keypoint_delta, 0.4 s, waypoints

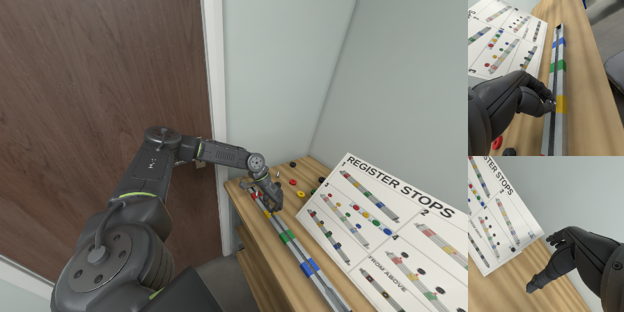R 480 238 -30, 0 100 0, 71 0 70, 81, tips 13 -10 103, 18 89 104, 3 90 105, -11 90 102, -24 88 86. L 139 506 374, 0 100 0, -84 0 55, 3, tips 13 -31 104, 20 -44 105, 6 -49 106, -9 -35 50, -19 -35 44. Base. Camera 550, 0 57 82, 100 0 0

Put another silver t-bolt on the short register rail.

R500500500499500499499499499 L508453519482501494514501506t500509500i500488500m500492499r500500502l500500501 B500500500
